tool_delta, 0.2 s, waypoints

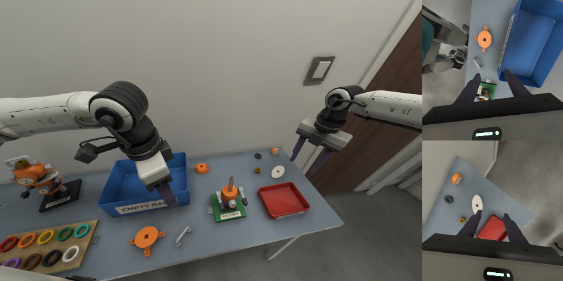R 349 412 351, 0 100 -1, 61 -1 -79, 64. L -119 357 207, 6 100 4, -52 0 86, 71. Base. Head 13 40. Camera 529, 0 64 77, 100 0 0

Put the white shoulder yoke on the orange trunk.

R498436560501500485500 L570531490499508485500 B500500500
